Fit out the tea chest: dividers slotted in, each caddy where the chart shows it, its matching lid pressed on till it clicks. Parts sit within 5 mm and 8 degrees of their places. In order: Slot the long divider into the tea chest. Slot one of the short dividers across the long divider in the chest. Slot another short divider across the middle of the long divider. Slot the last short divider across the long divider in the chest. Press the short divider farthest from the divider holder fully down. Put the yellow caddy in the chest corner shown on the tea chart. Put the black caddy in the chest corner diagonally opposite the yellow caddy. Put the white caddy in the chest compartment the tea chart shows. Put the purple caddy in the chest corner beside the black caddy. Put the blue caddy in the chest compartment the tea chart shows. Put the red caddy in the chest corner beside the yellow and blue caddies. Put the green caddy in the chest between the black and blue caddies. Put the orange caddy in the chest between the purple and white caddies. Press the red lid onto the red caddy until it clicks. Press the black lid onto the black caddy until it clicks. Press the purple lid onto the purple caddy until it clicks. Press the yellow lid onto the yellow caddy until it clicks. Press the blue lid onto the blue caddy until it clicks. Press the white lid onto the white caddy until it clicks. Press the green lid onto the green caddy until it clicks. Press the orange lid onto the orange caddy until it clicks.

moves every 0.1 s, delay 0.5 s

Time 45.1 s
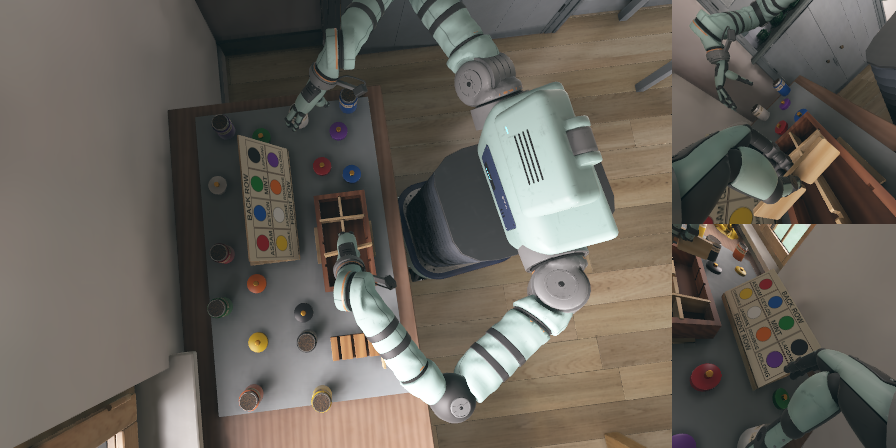C582 R481735349500600500419500441081t513490603i518589604m503590605e539706424 L505742272501600500519500402001t513469604i517455605m503455605e556710194

hold
hold
hold
hold
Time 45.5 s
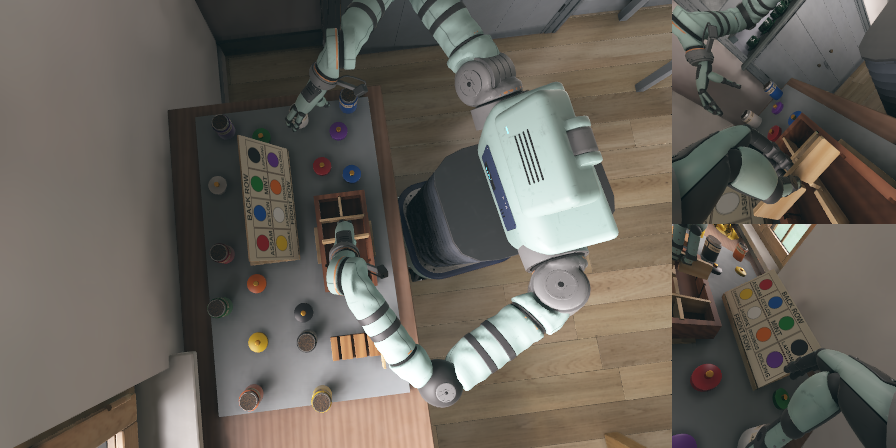C582 R481735349500600500419500441081t513490603i518589604m503590605e539706424 L504748276500600500513500401001t513469604i517455605m503455605e552715199

L502498498
hold
Lt500491498i500508497
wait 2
L501500500502501500500
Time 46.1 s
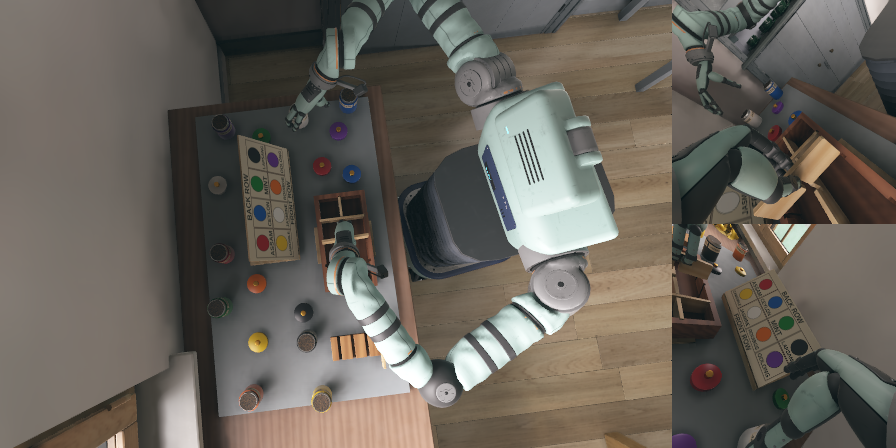C582 R481735349500600500419500441081t513490603i518589604m503590605e539706424 L504748276500600500513500401001t513469604i517455605m503455605e552715199

L501501500504502501500
L501502500
L501503500
L501504500501500500500
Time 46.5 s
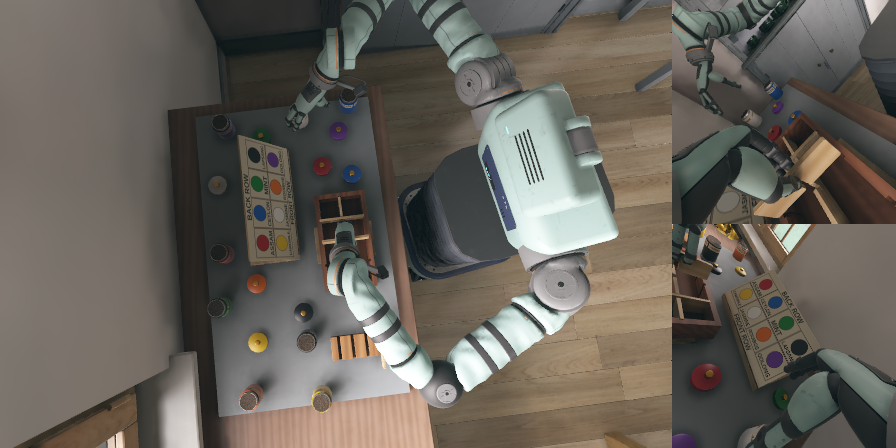C582 R481735349500600500419500441081t513490603i518589604m503590605e539706424 L504748276500600500513500401002t513470604i518456605m503455605e552715199

L501504499t501489496
L501503499
L502503499
L502502499
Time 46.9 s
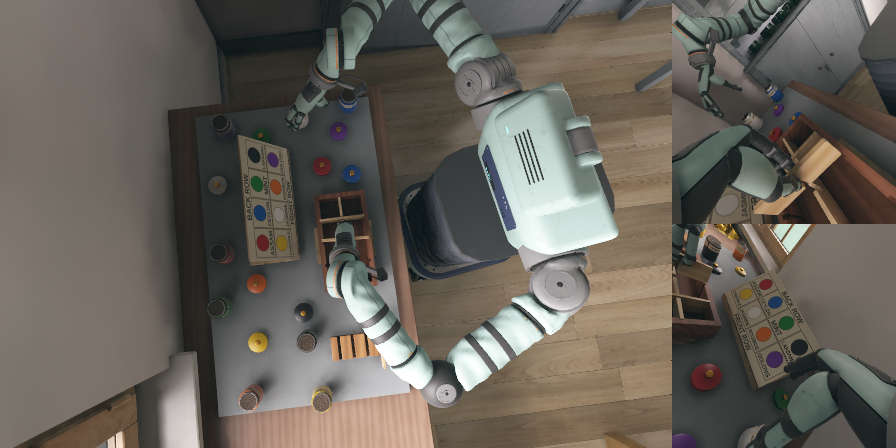C582 R481735349500600500419500441081t513490603i518589604m503590605e539706424 L504749276499600503512503401002t513470605i518456605m503455605e553718199

L501501500
L501501500
L501502499
L501502499
